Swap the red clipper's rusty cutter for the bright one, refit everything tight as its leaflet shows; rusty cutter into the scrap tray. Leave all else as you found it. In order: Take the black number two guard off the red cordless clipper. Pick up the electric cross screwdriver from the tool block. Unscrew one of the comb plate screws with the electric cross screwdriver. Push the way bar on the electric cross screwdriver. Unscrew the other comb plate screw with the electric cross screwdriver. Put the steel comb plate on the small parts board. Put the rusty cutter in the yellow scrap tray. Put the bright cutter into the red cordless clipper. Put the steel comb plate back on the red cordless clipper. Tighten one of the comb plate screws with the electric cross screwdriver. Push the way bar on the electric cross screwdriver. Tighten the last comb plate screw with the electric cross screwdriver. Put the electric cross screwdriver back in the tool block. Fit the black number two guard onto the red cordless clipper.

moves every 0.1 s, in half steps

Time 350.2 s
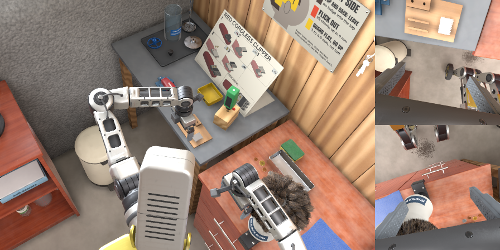C558 R555790357500600500449500586110e590745295 L510808440500600500551500414110e440747425

hold
Re496482496
Re487452489
Re479436485
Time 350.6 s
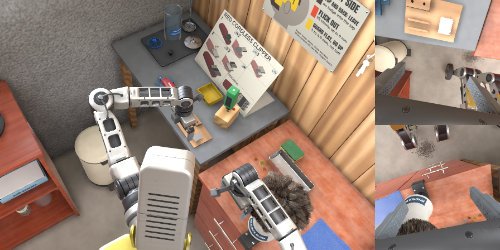C558 R555790357500600500449500586110e589740294 L510808440500600500551500414110e440747425

Re475434485
Re469436488
Re465438490
Re461442492
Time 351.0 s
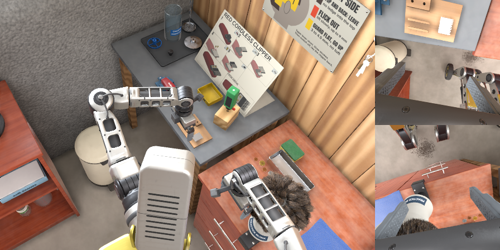C558 R555790357500600500449500586110e583726291 L510808440500600500551500414110e440747425

Re456444495
Re456450497
hold
Re490490501
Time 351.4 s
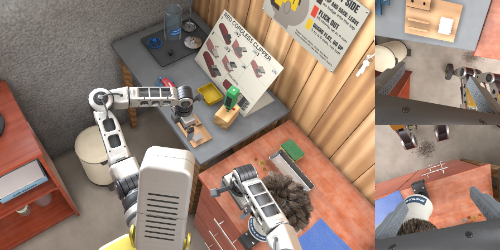C558 R555790357500600500449500586110e575716290 L510808440500600500551500414110e440747425

hold
hold
hold
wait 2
L498502500498500498500
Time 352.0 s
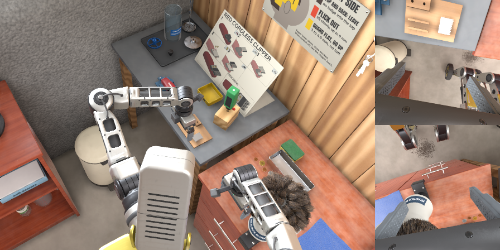C558 R555790357500600500449500586110e574715290 L510808440500600500551500414110e440747425

L498502500496500496500
L498502500496500496500
L498504500494500496500e492508498
L498504500492500494500e492510498
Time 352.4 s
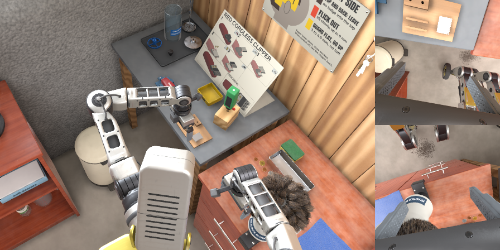C558 R555790357500600500449500586110e574715290 L510809440503600496551495414110e438750425

L500506498492502492500
L500508496490504493500
L502508496488504493500
L506508494487504491500
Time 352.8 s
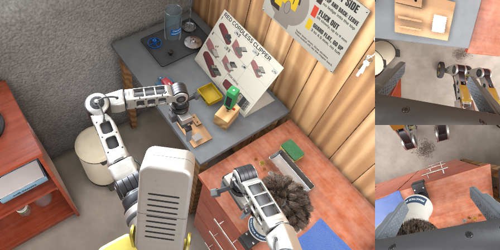C558 R555790357500600500449500586110e574715290 L510810439508599488548485414110e436755425

L511510489487506489500e492532500
L515510487485508487500e500538504
L519510485483512485500e502538506
L525508481485514485500e508540506
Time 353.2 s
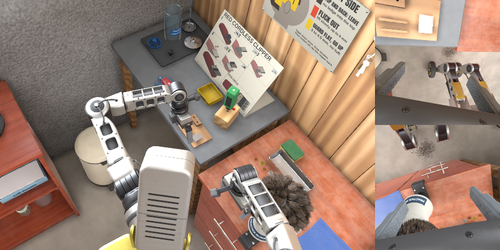C558 R555790357500600500449500586110e574716290 L513813436517595476540471413110e436763425

Re500500502 L533506478485516485500e514542507
L539506474483518483500
L544502471485522481500e527538510
L548498467487524483500e535534512
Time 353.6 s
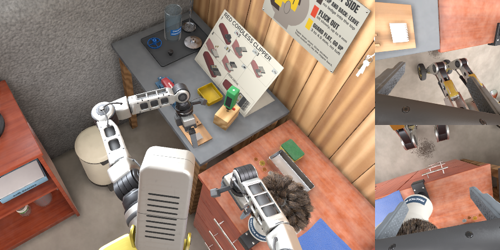C558 R555790357500600500449500586110e574715290 L521814431524589461523456413110e440772427

L552492465487526483500e543530514
L556488461489530481500e547524513
L558484459491532480500e551518513
L560478456493534482500e555510513
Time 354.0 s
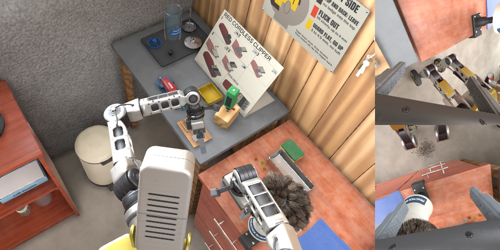C558 R555790357500600500449500586110e574715290 L534811422526581448496447415110e451778430

L559474454495534482500e561504513
L557468455499536484500e567490512
L553464455501538486500e569482510
L549462455503536486500e562476506
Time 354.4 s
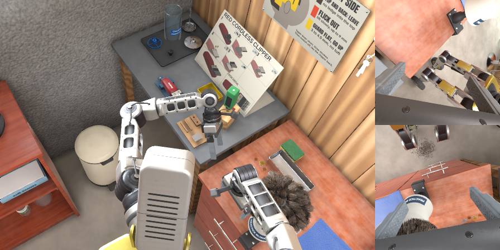C558 R555790357500600500449500586110e574715290 L546804412519578440466448422110e466776433

L546460457507536486500e562464504
L542458460509536487500e560458501
L538456464511534489500e560452499
Re500504498 L534456466516534491500e556442493
